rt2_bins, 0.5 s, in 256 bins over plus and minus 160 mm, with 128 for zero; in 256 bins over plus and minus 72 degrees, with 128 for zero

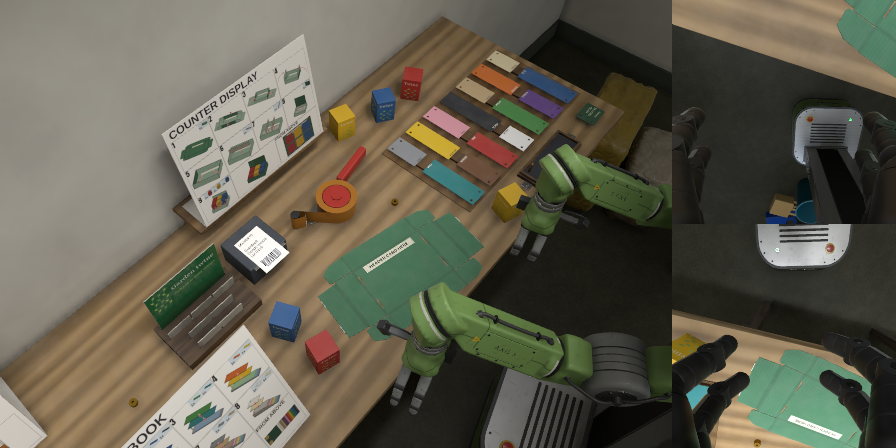R 344 -100 172, 0 0 -100, 0 100 0, 70, tips 18 -46 147, 18 40 147, -18 40 147, -18 -40 147. L 451 299 216, 0 0 -100, 0 -100 0, 126, tips 18 74 147, 18 -74 147, -18 -74 147, -18 74 147. Base. Camera 424 689 1272, 25 -49 -84, -90 -44 -1

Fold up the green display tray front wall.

0 125 127 129 128 128 128 112 128 130 128 128 130 128 128 130 128 128 126 128 125 126 130 128 128 128 0 128 128 128 128 128 128 128 128 128 128 128 128 141 135 124
